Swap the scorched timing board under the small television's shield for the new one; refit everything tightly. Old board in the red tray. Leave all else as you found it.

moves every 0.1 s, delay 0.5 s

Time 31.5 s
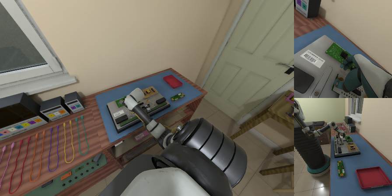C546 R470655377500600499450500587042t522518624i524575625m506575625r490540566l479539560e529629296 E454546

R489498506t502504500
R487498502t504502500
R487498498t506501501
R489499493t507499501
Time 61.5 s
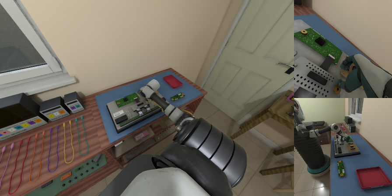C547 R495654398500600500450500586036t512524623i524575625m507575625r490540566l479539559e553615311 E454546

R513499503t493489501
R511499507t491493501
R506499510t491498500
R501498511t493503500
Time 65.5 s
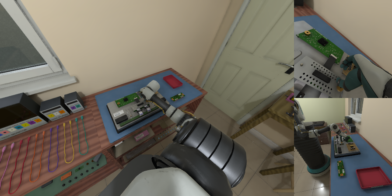C547 R496654395500600500450500586035t519525624i524575625m507575625r490540566l479539559e555616310 E454546

R504499511t494502499
R498498510t498505499
R493498509t502506500
R490498506t503505500
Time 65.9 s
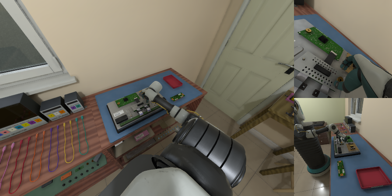C546 R500654394500600499450500587047t520513625i524575625m507575625r490540566l479539559e560613310 E454546

R488498503t504505500
R486498499t506506500
R486498494t508506500
R489499488t510504500
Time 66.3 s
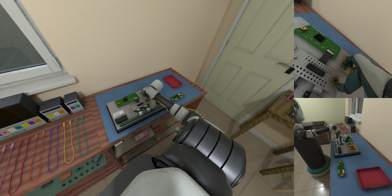C547 R501654398500600499450500586046t511514624i524575625m507575625r490540566l479539559e560612311 E454546

R494499484t512501501
R501499484t509496501
R507499488t505494501
R510498492t500495501
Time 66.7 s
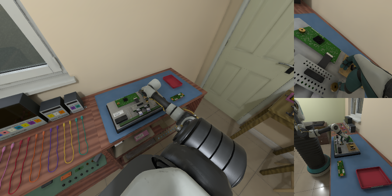C547 R497654400501600500449500586041t508519624i524575625m507575625r490540566l479539559e554614312 E454546

R512499497t497494501
R511499501t495495501
R510499505t492496500
R508499508t490498500
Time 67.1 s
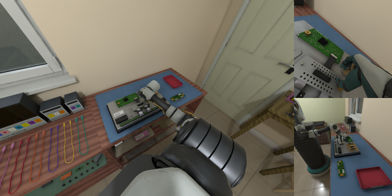C547 R496654395500600500450500586037t521523624i524575625m507575625r490540566l479539559e555615310 E454546

R504498511t489502499
R499498512t490506499
R494498511t494508499
R490498507t498508499
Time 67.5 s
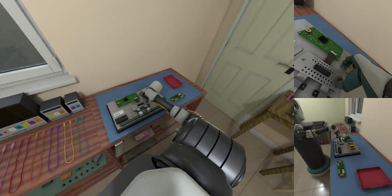C546 R500654394500600499450500587044t524516625i524575625m507575625r490540566l479539559e561613310 E454546

R487498503t500506500
R487498499t502504500
R488499493t504502500
R492498489t505499501
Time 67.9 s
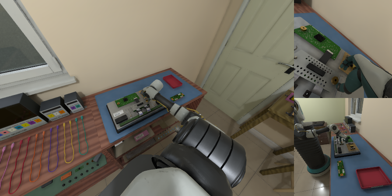C547 R501654398500600499450500586046t511514624i524575625m507575625r490540566l479539559e560612312 E454546

R497499486t505497501
R502499486t506494501
R507500487t505491501
R511500490t504487502
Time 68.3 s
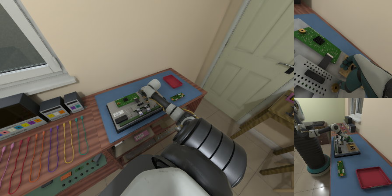C547 R497654400500600500450500586038t509522624i524575625m507575625r490540566l479539559e554614312 E454546

R514500494t501484502
R514500499t496483502
R513500504t492486501
R510499509t490492500
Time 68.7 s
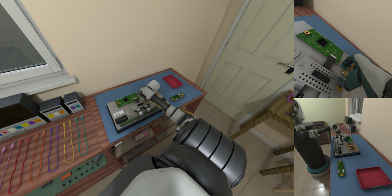C547 R496654396500600500450500586030t515530623i524575625m507575625r490540566l479539559e555615310 E454546

R504499510t492499500
R498498510t497504500
R493498509t501507500
R490498507t502508499
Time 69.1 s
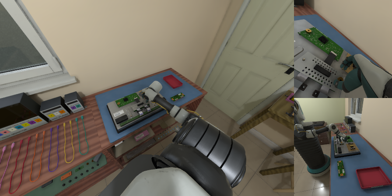C546 R500654394500600499450500587046t522514625i524575625m507575625r490540566l479539559e561613310 E454546

R488498503t503509499
R486498499t506509499
R486498493t507507500
R490499488t508502501
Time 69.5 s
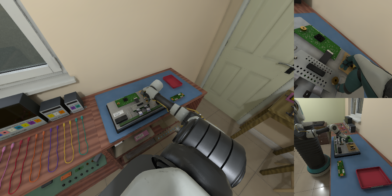C547 R501654398500600499450500586049t512511625i524575625m507575625r490540566l479539559e560612311 E454546

R497499486t504499501
R503499487t502497501
R508499489t500496501
R510499492t498495501
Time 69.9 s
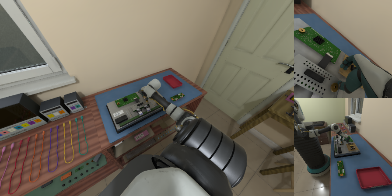C547 R497654400500600500449500586038t512522623i524575625m507575625r490540566l479539559e554614312 E454546

R512499496t495495500
R510498500t494496500
R506498501t493499499
Rt494502499
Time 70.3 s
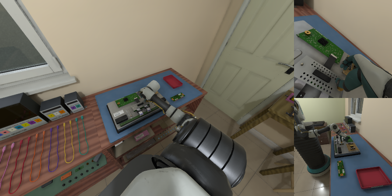C546 R496654395500600500450500586037t521523624i524575625m507575625r490540566l479539559e555615310 E454546

Rt497504499
Rt499505500
Rt500506500
hold
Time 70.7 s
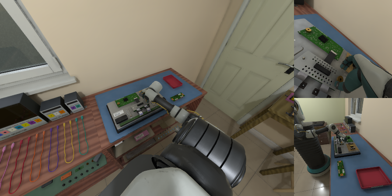C546 R500654394500600500450500587046t517514625i524575625m507575625r490540566l479539559e561613310 E454546

Rt501507500
R501499497t502507500
R503499493t503508500
R504499490
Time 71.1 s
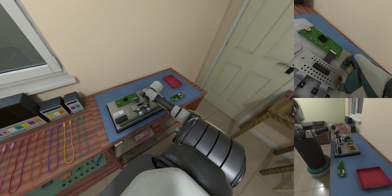C546 R500654394500600500450500586045t512515624i524575625m507575625r490540566l479539559e561612310 E454546

R504499489
R503500491t501500499
Rt500497500
Rt500496500
hold
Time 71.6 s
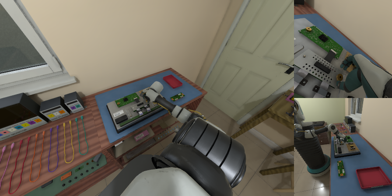C547 R501654393500600500450500586040t514520625i524575625m507575625r490540566l479539559e563612309 E454546

Rt500498500
Rt500510500i500492500m500491500
Rt500512500i500489500m500488500
Rt500512500i500489500m500488500
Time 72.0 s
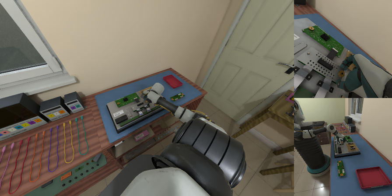C546 R502655390500600500450500586039t515521624i524575625m507575625r490540566l479539559e567610308 E454546

Rt500501500i499500500m500499500
Rt500505499i499498500m499498499r500501499l500500499
Rt501510497i499496499m499495498r500500497l501500497
Rt501513497i499493499m499493498
Rr500500497
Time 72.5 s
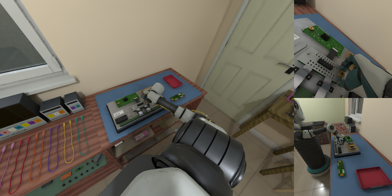C547 R502655390500600500450500586024t515528624i524567625m507566625r490540566l479539559e567610308 E454546

R499496500t501510497i500496499m500495498r500500497l501500497
R499491500t501511497i500495499m500494498
R499487500r500500497
Rr500500497l500500498
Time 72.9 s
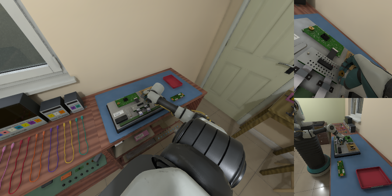C547 R502655390500600500450500586015t515532624i523564625m506563625r490540564l479539558e567610308 E454546

hold
hold
R492492499t500510497r500501498l500501499
R482487499
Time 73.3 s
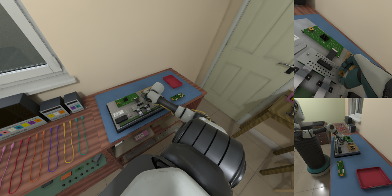C547 R502653390500600500450500586014t516533624i524563625m506562625r490540561l480539555e567610308 E454546

R465488499
R453495499
R444499499i499495498r499501499l500501499
R441498499
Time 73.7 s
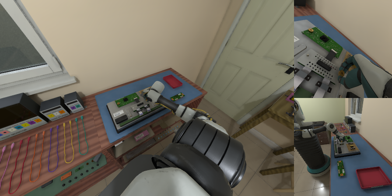C547 R502652390500600500450500586014t516533624i524563625m506562625r491540558l479539553e568608309 E454546

R442498498
R444498498r500502499l500501499
R444498498t499506498i499497499m500496499
R445499499
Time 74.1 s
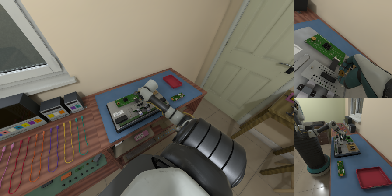C547 R488649390500600499450500586014t516533624i524563625m506562625r491541557l479540552e554617309 E454546

R450503499
R459509498t500507498
R476518498t501509497m500495498
R491523498t501509498
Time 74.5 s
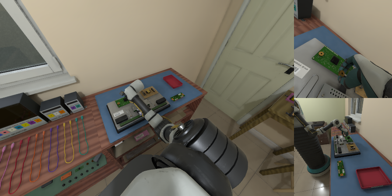C547 R467649390500600499450501586014t516533624i524563625m506562625r490542556l478541551e525623307 E454546

R500522499i500496499
R501515499t500508498
R500507499
hold
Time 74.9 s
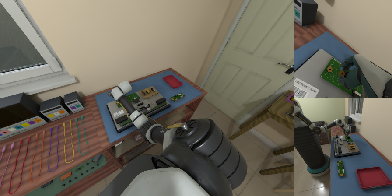C547 R449651390500600499450501586015t515533624i523563625m506562625r490543556l478542551e505621305 E454546

hold
Rt500506498i499497499m500496498
Rt500502500i500499500m500499500
Rt500499500i500501500m500501500
